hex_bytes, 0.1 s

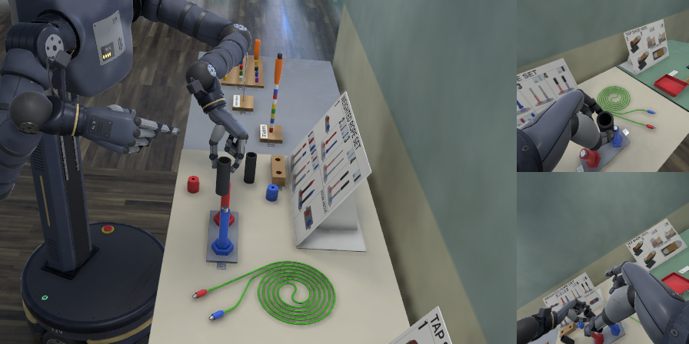R -157 572 943, 54 39 75, 82 -5 -57, 71, tips 15 -12 123, 15 105 124, 6 43 74, -10 41 66, -22 39 60. L -13 772 1099, -13 88 -45, -97 -1 25, 16, tips 15 -25 124, 15 -67 125, 6 -45 62, -10 -43 56, -22 -42 51. Base. Camera 1024, 5 58 81, 100 -9 0

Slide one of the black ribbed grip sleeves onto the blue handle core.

80080080080080080042F80080080080080080080080080080080080080080080081E7D785B7F87FF808FD3800800800800800800800800800800800800800800800800800800
